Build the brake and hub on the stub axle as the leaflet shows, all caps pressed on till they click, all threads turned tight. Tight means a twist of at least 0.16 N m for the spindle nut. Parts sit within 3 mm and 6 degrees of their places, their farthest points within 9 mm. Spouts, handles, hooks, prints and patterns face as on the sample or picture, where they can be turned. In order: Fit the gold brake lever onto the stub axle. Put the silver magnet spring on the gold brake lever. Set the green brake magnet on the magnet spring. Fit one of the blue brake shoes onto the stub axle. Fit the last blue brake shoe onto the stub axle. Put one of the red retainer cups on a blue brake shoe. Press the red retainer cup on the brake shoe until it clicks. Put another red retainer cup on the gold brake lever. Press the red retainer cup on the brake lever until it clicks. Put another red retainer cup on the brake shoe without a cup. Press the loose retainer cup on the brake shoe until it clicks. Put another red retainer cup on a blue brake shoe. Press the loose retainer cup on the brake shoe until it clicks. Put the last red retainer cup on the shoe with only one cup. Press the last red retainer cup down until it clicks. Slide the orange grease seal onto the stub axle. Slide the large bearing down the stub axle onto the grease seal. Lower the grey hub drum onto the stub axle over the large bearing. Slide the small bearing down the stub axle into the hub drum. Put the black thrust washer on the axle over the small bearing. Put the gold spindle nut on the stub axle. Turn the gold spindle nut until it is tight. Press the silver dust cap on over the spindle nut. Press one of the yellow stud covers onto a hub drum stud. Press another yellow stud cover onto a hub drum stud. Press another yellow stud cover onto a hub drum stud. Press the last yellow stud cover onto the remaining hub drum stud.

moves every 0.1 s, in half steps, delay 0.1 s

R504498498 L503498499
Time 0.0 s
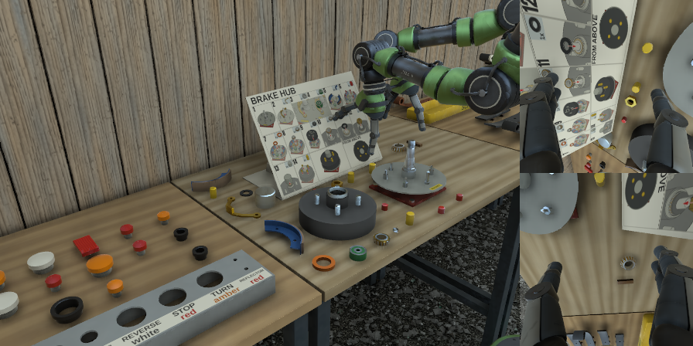C525 R604619592500600500439500580126t500425646i512574647m488574647e667538567 L564619570471588538553548430126t500575645i512426647m488426647e624568492

R509502501500504500500 L502494497502502504500
R516508505500512500500 L501484494506506509500
R532518513502528501500 L498474485507516519500
R553530521501548503500 L493462472504530528500
R579540528498570503500 L487454459493548538500
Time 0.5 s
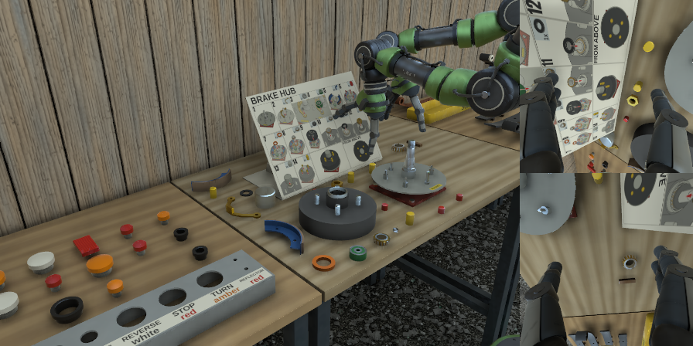C525 R606621594500600500446500584126t500425646i512574647m488574647e671543567 L564617569468585542547552429126t500575645i512426647m488426647e627569488

R606542530498588503500 L482446445477566542500
R626534528495602504500 L476444436460580541500
R639520522495610504500 L472446431446588535500
R643502513493614503500 L470452430437590522500
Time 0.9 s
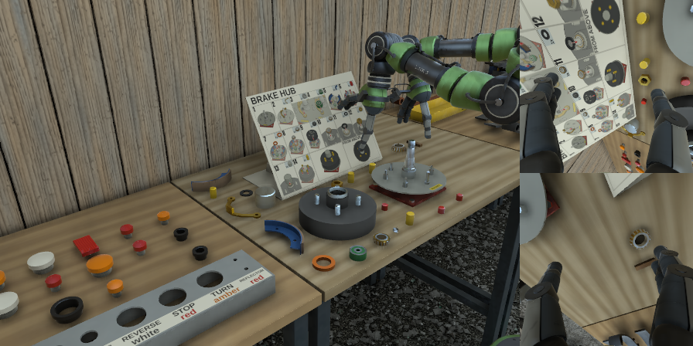C525 R619627598499600500482500598126t500425646i512574647m488574647e686555566 L561610562465583545515552416126t500575645i512426647m488426647e630571484

R645486505493616503500 L469458432432592512500
R644474499494614501500 L469464436430592499500
R644468499496612500500 L469470436432592489500
R635470501498602496500 L469476439438590483500
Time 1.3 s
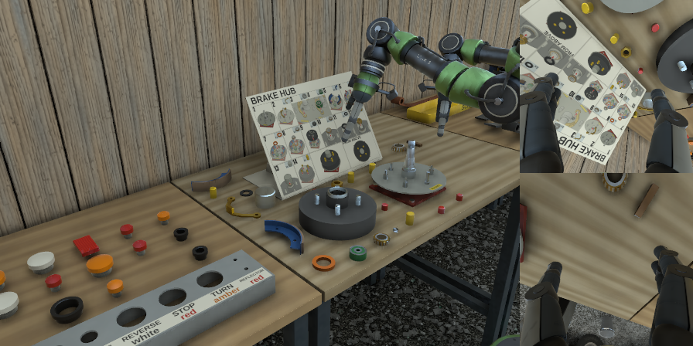C525 R641626600496600498542503591126t500425646i512574647m488574647e710569555 L557603552476593529466520408126t500575645i512426647m488426647e628570486

R626476505501590494500 L473484441447584479500
R605484506502568492500 L478496451460570480500
R580492507502548492500 L484506465473552483500
R552496504501528494500 L492510479484532488500
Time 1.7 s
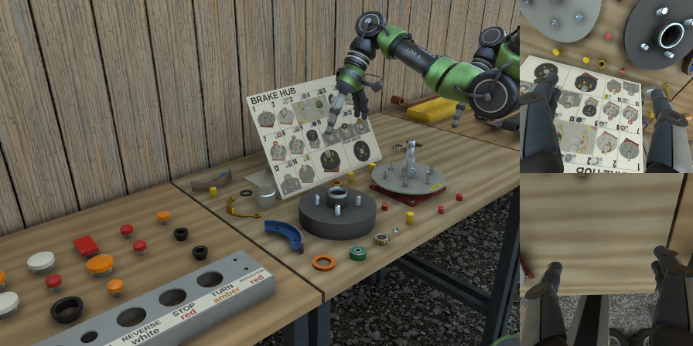C525 R663622601498600499583502556126t500425646i512574647m488574647e727573539 L552601541496600505426501432126t500575645i512426647m488426647e623569488

hold
R512500500501506498500 L500504496497506498500
L501500498
hold
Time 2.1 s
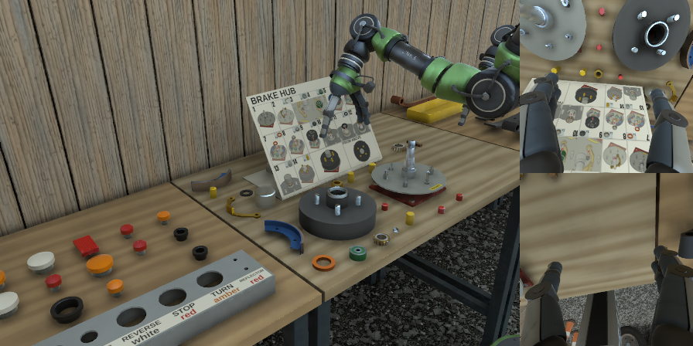C525 R667622602500600500588500548126t500425646i512574647m488574647e729574538 L552602540500600500420500440126t500575645i512426647m488426647e623568489

hold
hold
hold
R503498499
R504498498 L504498498
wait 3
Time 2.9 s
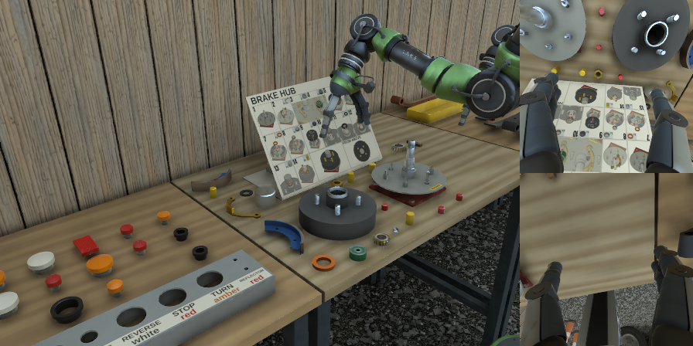C525 R668622602500600500588500548126t500425646i512574647m488574647e729574537 L552602539500600500420500440126t500575645i512426647m488426647e623568488

L501498498
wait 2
B502503500
B506509500
B513519501
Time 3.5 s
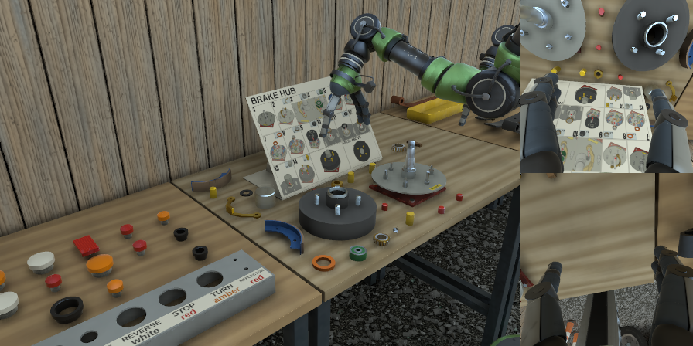C525 R667622602500600500588500548126t500425646i512574647m488574647e729574537 L551602539500600500420500440126t500575645i512426647m488426647e622568488

B520529501
B526538501
B530545501
B534551502
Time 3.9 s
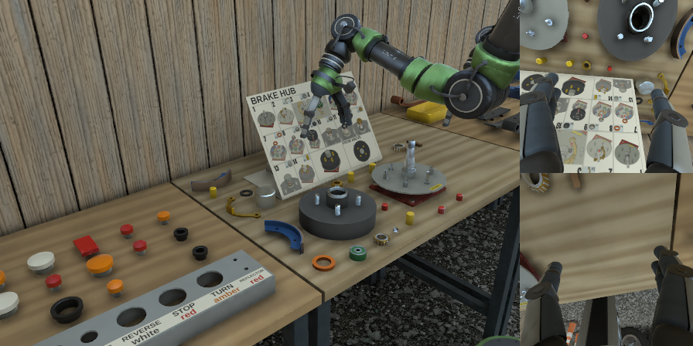C525 R648622601500600500588500548126t500425646i512574647m488574647e710574537 L533602538500600500420500440126t500575645i512426647m488426647e604568487

B537555502
B539557502
B539557501
B539557501
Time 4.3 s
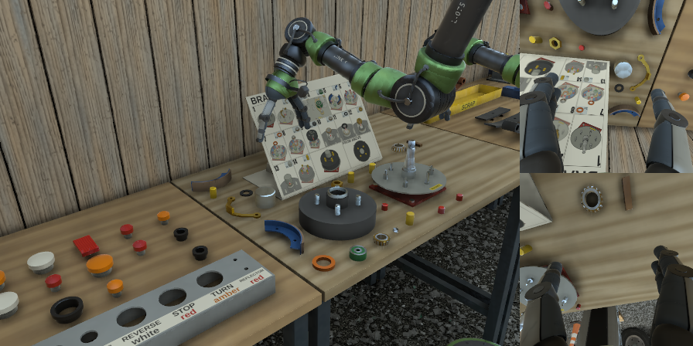C525 R623622599500600500588500548126t500425646i512574647m488574647e689574535 L508602536500600500420500439126t500575645i512426647m488426647e583568486

B537554502
B534550502
B529544502
R506498499 B525537501
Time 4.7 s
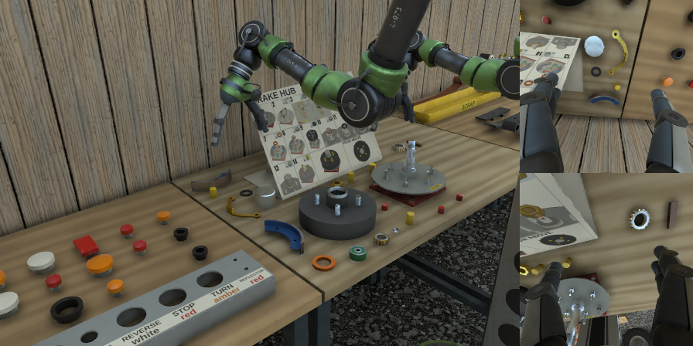C525 R596622597500600500587500549126t500425646i512574647m488574647e661574534 L481603533501600500421500439126t500575645i512426647m488426647e556568484

B519528501
B513518500
B506508500
hold
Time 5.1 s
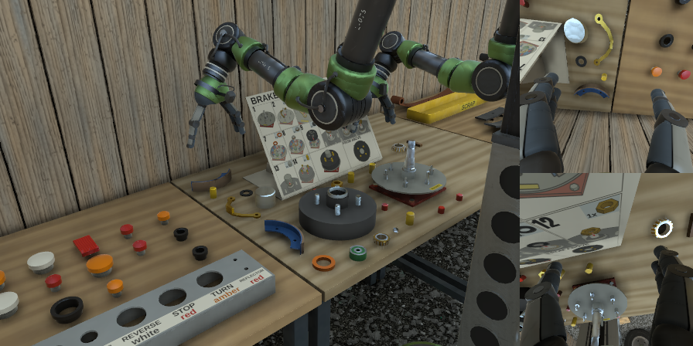C525 R582622596500600500587500549126t500425646i512574647m488574647e645574532 L468603532501600500421501439126t500575645i512426647m488426647e540569482

hold
hold
hold
hold
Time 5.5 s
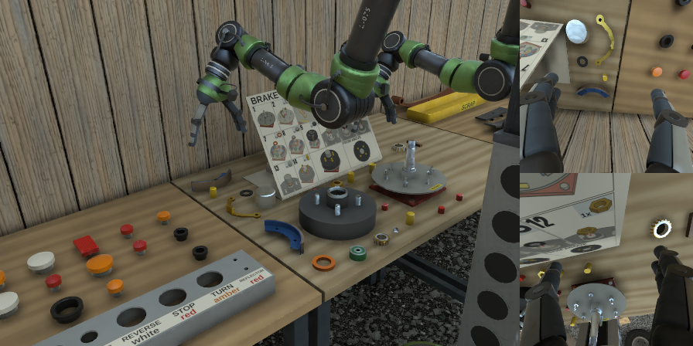C525 R584622597500600500587500549126t500425646i512574647m488574647e646574533 L469602532500600500421500439126t500575645i512426647m488426647e540568482

hold
hold
hold
hold
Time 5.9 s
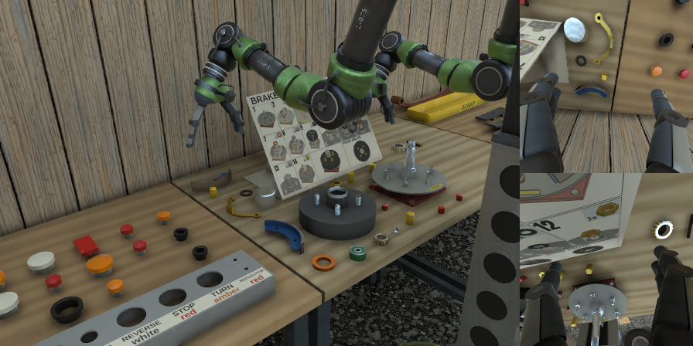C525 R583622597500600500587500549126t500425646i512574647m488574647e645574533 L468602532500600500421500439126t500575645i512426647m488426647e540568482

L504494498506494506500t500493500i500507500m500507500
L502492497512484512500t500488500i500512500m500512500
L504494493521460520500t500489500i500511500m500511500
L506498490531438526500t500489500i500511500m500511500
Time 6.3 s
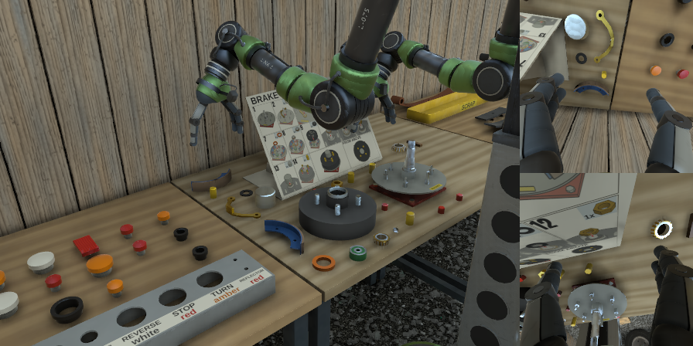C525 R583622597500600500587500549126t500425646i512574647m488574647e645574533 L468602532497600503424500435113t500566646i512436647m488435647e541569482

L508504486542420531500t500489500i500511500m500511500
L508508484553408532500t500489500i500511500m500511500
L509514482560402528500t500489500i500511500m500511500
L507516481566400519500t500489500i500511500m500511500
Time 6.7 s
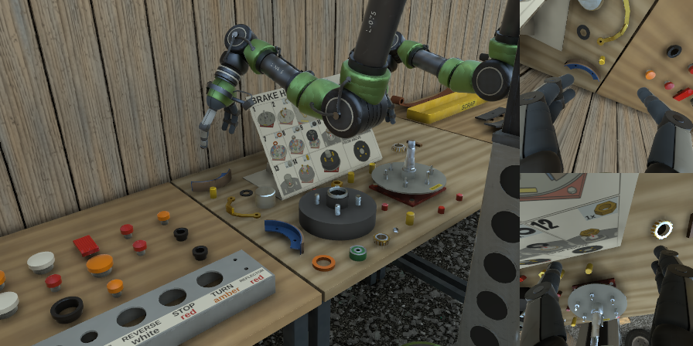C525 R583622597500600500587500549126t500425646i512574647m488574647e645574533 L469602531476595520456507411087t500553646i512448647m488448647e546571476

L506520483567400509500t500489500i500511500m500511500
L505522484569398498500t500489500i500511500m500511500
L505524484569398486500t500489500i500512500m500512500
L503526483569400476500t500488500i500512500m500512500
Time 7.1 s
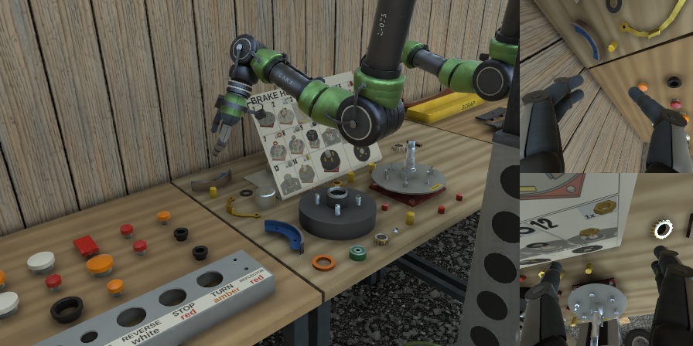C525 R583622597500600500587500549126t500425646i512574647m488574647e645574533 L469606529454582535512544411057t500538646i512463647m488463647e554573468

L503526483567400468500t500499500i500501500m500501500
L505528484562402461500t500488497i500509498m500509498
L504528486557402453500t500495500i500504500m500504500
L504528486551402447500t500488497i500509498m500509498
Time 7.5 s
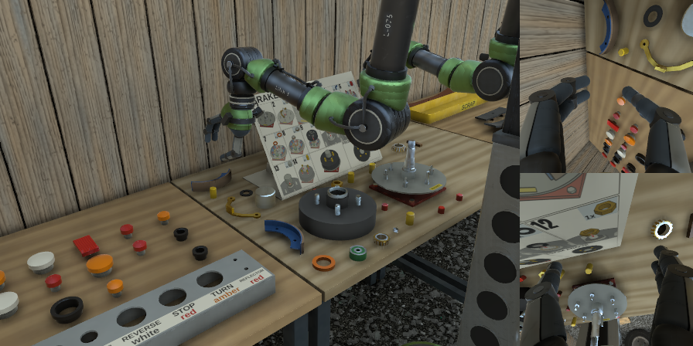C525 R583622597500600500587500549126t500425646i512574647m488574647e645574533 L470610527450578537560562450038t500527645i512472646m488472646e555573465

L501526487545400443500t500475490i500520494m500520494
L501526487539400440500t500494499i500505499m500505499
L502528489532398437500t500510503i500495502m500495502
L502528489524398435500t500516506
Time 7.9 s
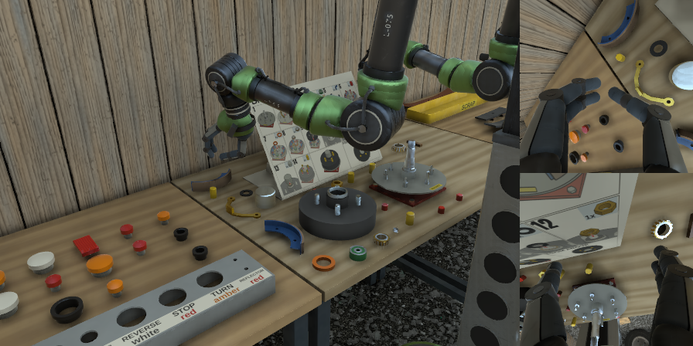C525 R583622597500600500587500549126t500425646i512574647m488574647e645574533 L470615525457585530590544505020t500518643i512480645m488480645e552573465

L502526489513398433500
L501526491502398431500t500503501
L501528491493396435500
L501528491488394439500
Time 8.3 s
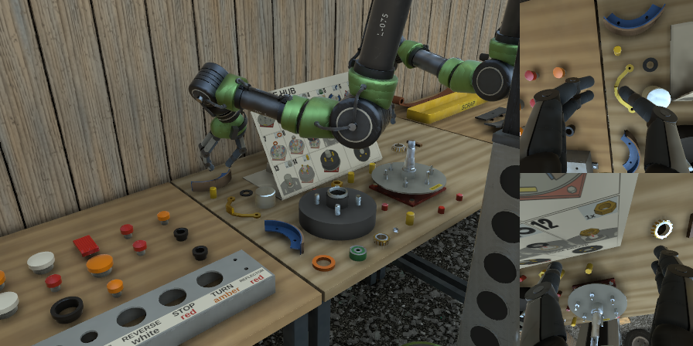C525 R583622597500600500587500549126t500425646i512574647m488574647e645574533 L470619524474595518585514550035t500527646i512475646m488475646e548573467

L501530491488390448500
L502534489488386458500
L503536488493382472500
L506540487496380483500
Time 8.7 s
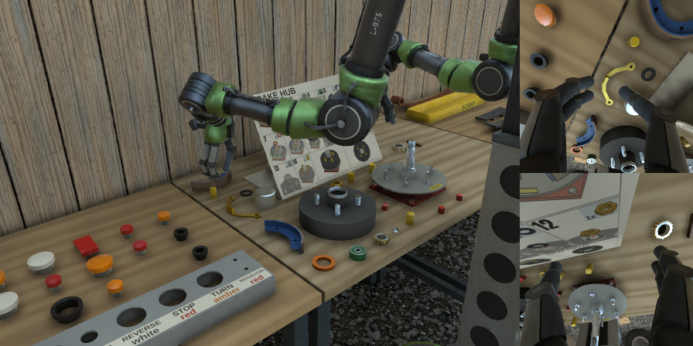C525 R583622597500600500587500549126t500425646i512574647m488574647e645574533 L470624522496600502545500589035t500527646i512475646m488475646e543572469

L506542487499384494500
L507542488501392498500
L505538491502416501500
L504532493502440501500
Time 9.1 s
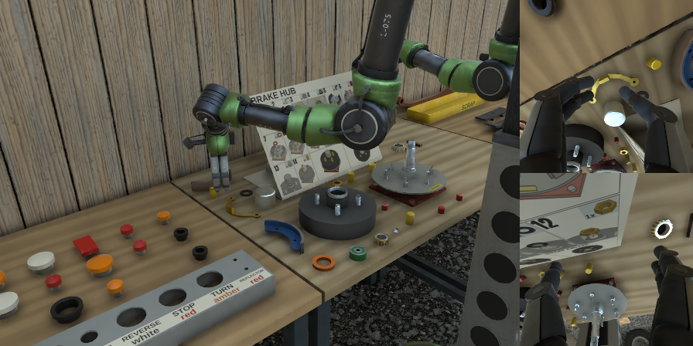C525 R583622597500600500587500549126t500425646i512574647m488574647e645574533 L471632520501600500479500598035t500527646i512475646m488475646e552573465

L502520497
L501512498499484502500
L501504498
hold
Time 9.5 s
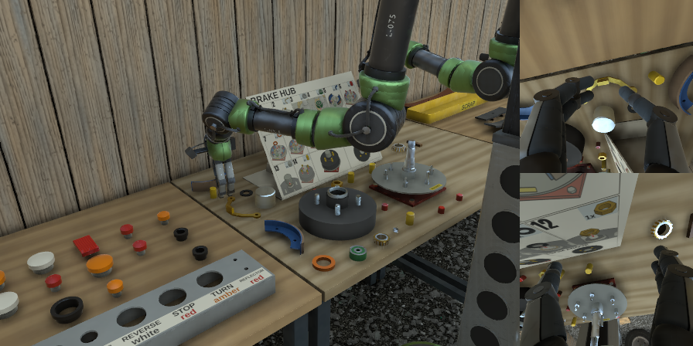C525 R583622597500600500587500549126t500425646i512574647m488574647e645574533 L471635520500600500466500594035t500527646i512475646m488475646e554573464

hold
hold
L501486498
L504478498
L508494498
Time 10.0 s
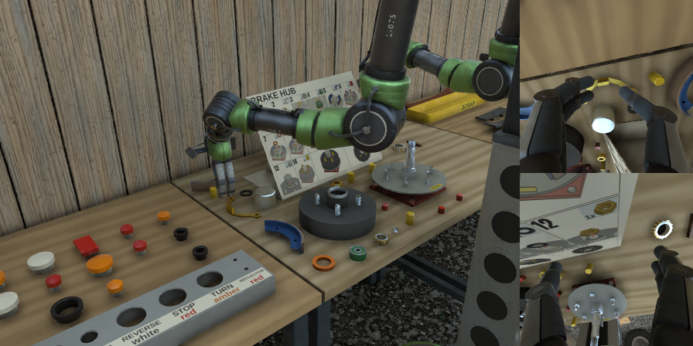C525 R583622597500600500587500549126t500425646i512574647m488574647e645574533 L471633520500600500465500594035t500527646i512475646m488475646e554573464

L515520498
L518542497
L515548498500498500500
L511536497
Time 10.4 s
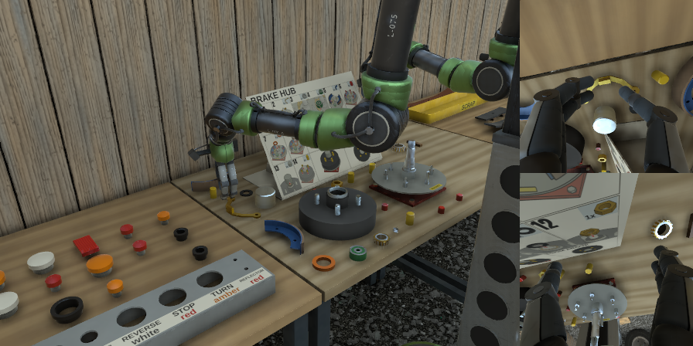C525 R583622597500600500587500549126t500425646i512574647m488574647e645574533 L473638519500600500465500594035t500527646i512475646m488475646e555574463

hold
hold
hold
hold
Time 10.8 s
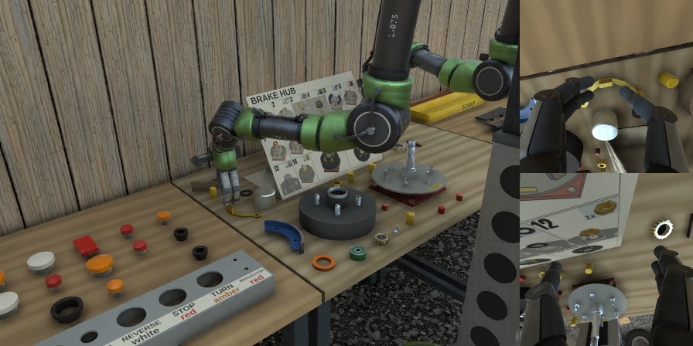C525 R583622597500600500587500549126t500425646i512574647m488574647e645574533 L473640519500600500464500593035t500527646i512475646m488475646e556574463

L501514498500502500500
L499530497500504500500
L499542497
L499544497
L498532499
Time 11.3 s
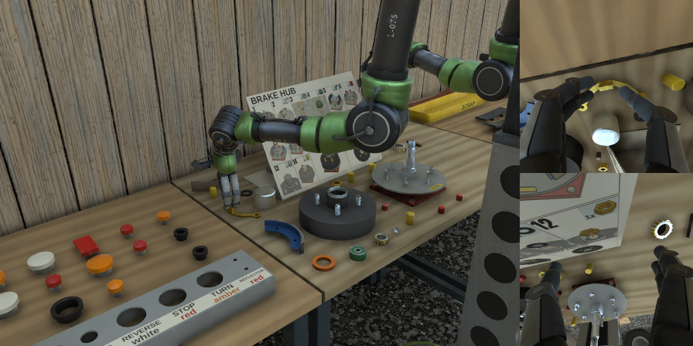C525 R583622597500600500587500549126t500425646i512574647m488574647e645574533 L473645519500600500466500594035t500527646i512475646m488475646e555573463

hold
hold
Lt500495500i500504500m500504500
hold
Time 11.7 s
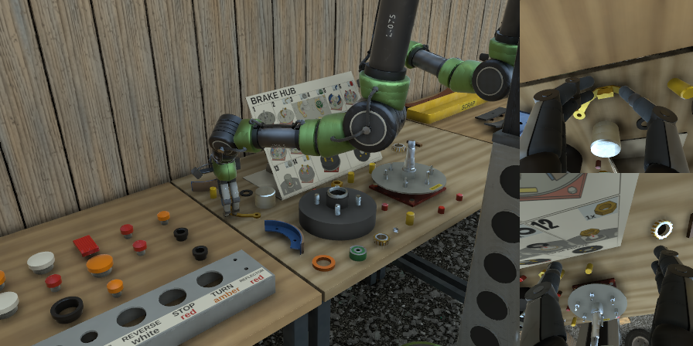C525 R583622597500600500587500549126t500425646i512574647m488574647e645574533 L473648519500600500466500594035t500527646i512475646m488475646e554573464

Lt500495500i500504500m500504500
Lt500495500i500504500m500504500
Lt500495500i500504500m500504500
Lt500495500i500504500m500504500
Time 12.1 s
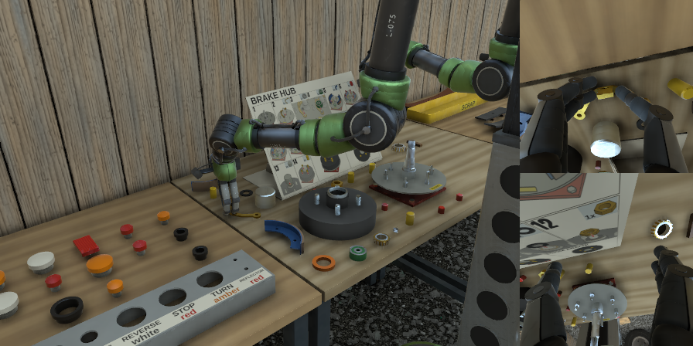C525 R583622597500600500587500549126t500425646i512574647m488574647e645574533 L473648519500600500466500594025t500521646i512479646m488479646e554573464

Lt500495500i500504500m500505500
Lt500499500i500504500m500499500
Li500504501m500499500
Lt500500499i500504500
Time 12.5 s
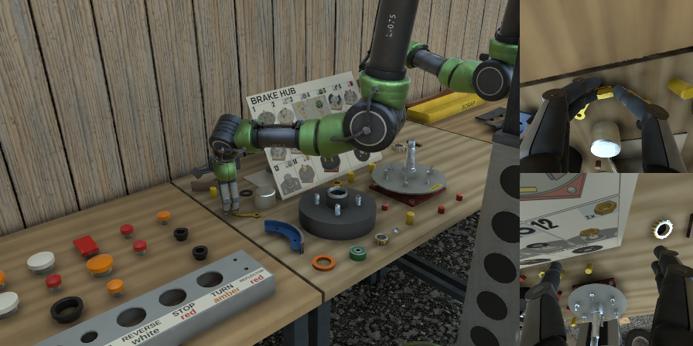C525 R583622597500600500587500549126t500425646i512574647m488574647e645574533 L473648519500600500466500594018t500518646i512484646m488480647e554573464

Li500505500
Li500506500
Li500505500
Li500506500
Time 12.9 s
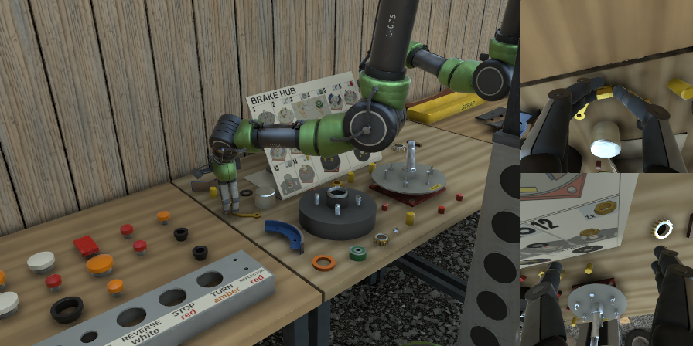C525 R583622597500600500587500549126t500425646i512574647m488574647e645574533 L473648519500600500466500594016t500518645i512489647m488480647e554573464

Li500501500m500502500
Lt500488496i500508496m500510497
Lt500477489i500516491m500519493
Lt500471484i500521488m500525489
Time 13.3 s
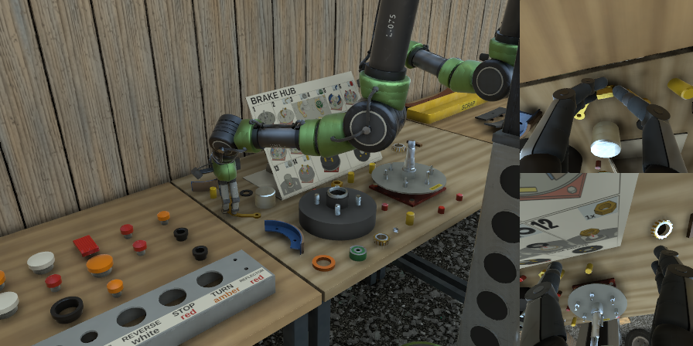C525 R583622597500600500587500549126t500425646i512574647m488574647e645574533 L473648519500600500466500594009t500515645i512497645m488480647e554573464

L503498499t500475486i500514492m500527488
Lm500530487
Lt500478488
hold
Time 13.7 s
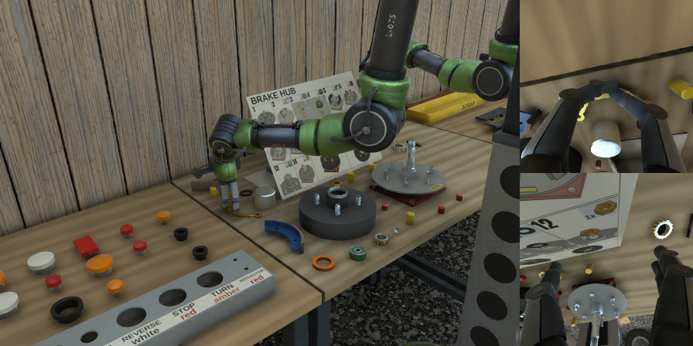C525 R583622597500600500587500549126t500425646i512574647m488574647e645574533 L473648519500600500466500594002t500511643i512506640m488479647e554573464

hold
L501480498502502501500
L503460499502506501500
L509436501502526501500
L518420502500552500500
L527420502501582498500
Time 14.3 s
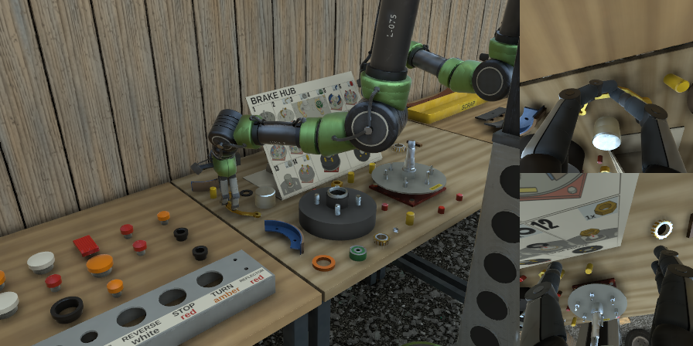C525 R583622597500600500587500549126t500425646i512574647m488574647e645574533 L473644519500600500469500595002t500511643i512506640m488479647e555574463

L536426503501604498500
L539440505502616501500
L541448506504622505500t500479489m500531486
L544458506508622514500
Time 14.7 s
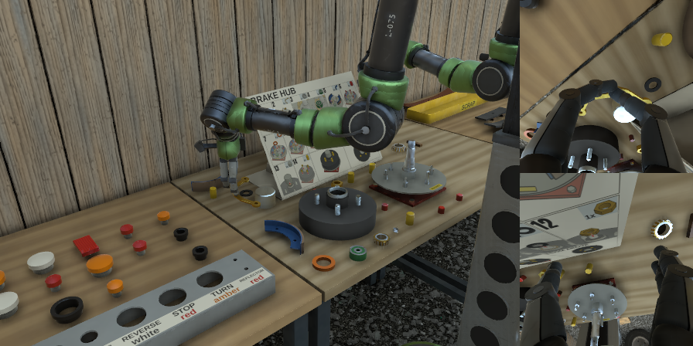C525 R583622597500600500587500549126t500425646i512574647m488574647e645574533 L479632520499600500524500597002t500511643i512506640m488479647e552573465

L545464504513622524500
L547470503516618538500
L548474502520612548500
L548476502517610553500
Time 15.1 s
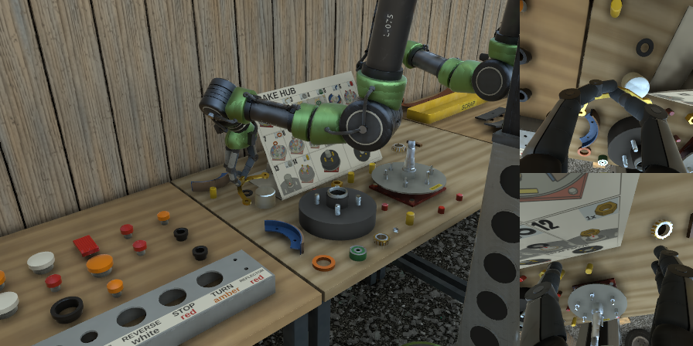C525 R583622597500600500587500549126t500425646i512574647m488574647e645574533 L485626521487599510578503563002t500511643i512506640m488479647e556574463

L547478503512608557500
L547480503504608559500
L549480504497608559500
L549480504488610554500
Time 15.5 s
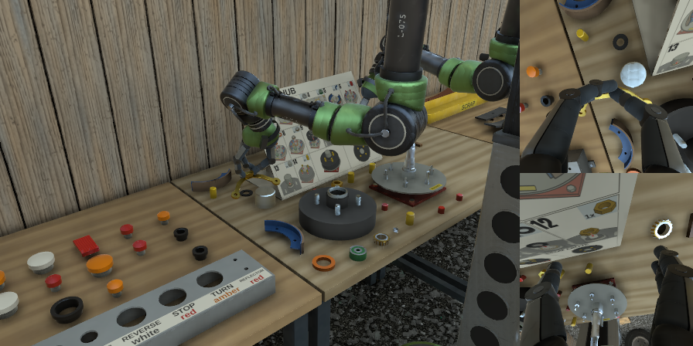C525 R583622597500600500587500549126t500425646i512574647m488574647e645574533 L491623522469591529595529512002t500511643i512506640m488479647e566574457

L551480505479610550500
L551482505472610546500
L552484506467608543500t500480490m500531485
L552484506465608542500
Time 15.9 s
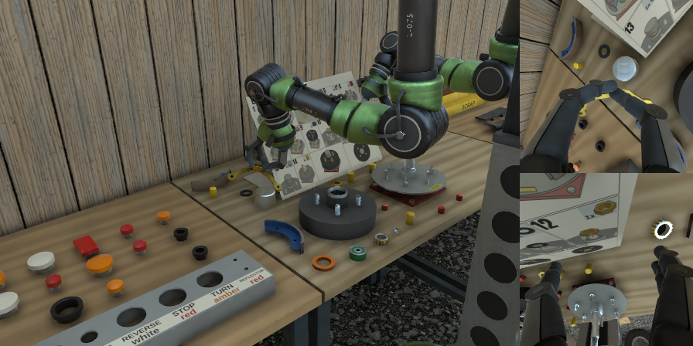C525 R583622597500600500587500549126t500425646i512574647m488574647e645574533 L498620523465586538578549462002t500511643i512506640m488479647e570573453

L554484507465608542500
L555486506463610541500
L555486506461610537500
L557488507460610531500
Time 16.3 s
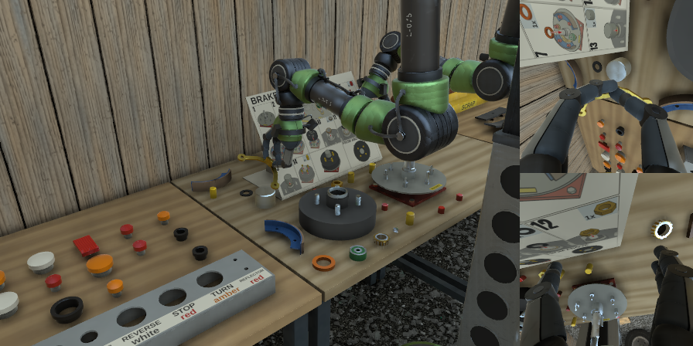C525 R583622597500600500587500549126t500425646i512574647m488574647e645574533 L506618525469586541531550419002t500511643i512506640m488479647e571573448

L556486508458610526500
L556488508455610519500
L558490510452610513500
L558490510452610506500
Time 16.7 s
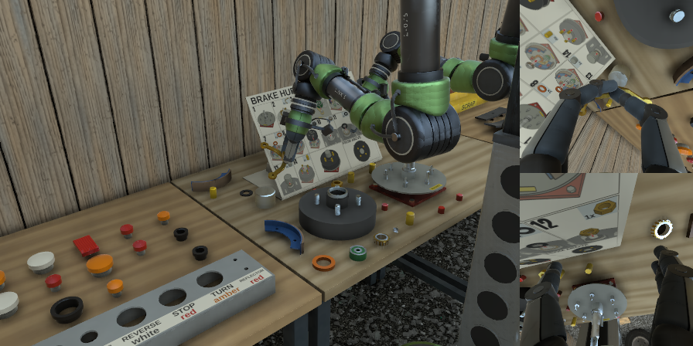C525 R583622597500600500587500549126t500425646i512574647m488574647e645574533 L516616526481592535465527411002t500511643i512506640m488479647e568572445

L559490511452612501500
L561492512454614495500m500532484
L565492512458614493500
L570494512465616492500
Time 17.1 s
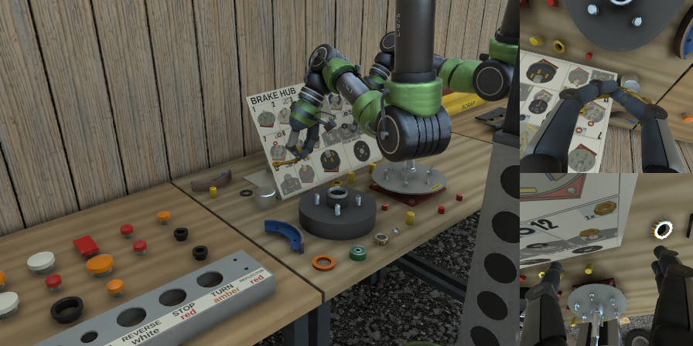C525 R583622597500600500587500549126t500425646i512574647m488574647e645574533 L524616528495598520423509437002t500511643i512506640m488479647e566573446

L575494511475620494500
L580496511488622497500
L588498510498624499500t500480491
L596500512504624500500
